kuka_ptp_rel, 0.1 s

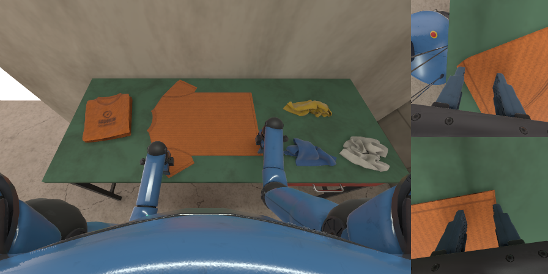R joints 12 14 77 0 -91 -102, 510 -308 865, 0 0 -100, -100 0 0, 42. L joints -3 -7 102 0 -95 -87, 389 199 866, 0 0 -100, 100 -1 0, 46. Torso joints 800. Base. Head 0 60. Camera 96 0 1709, 50 0 -87, 0 -100 0

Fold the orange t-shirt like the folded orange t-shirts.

R: PTP_REL {A1 0.05, A2 0.12, A3 -1.22, A4 -0.01, A5 1.11, A6 -0.05}
L: PTP_REL {A1 -0.12, A2 -0.05, A3 -1.03, A4 0.01, A5 1.08, A6 0.12}
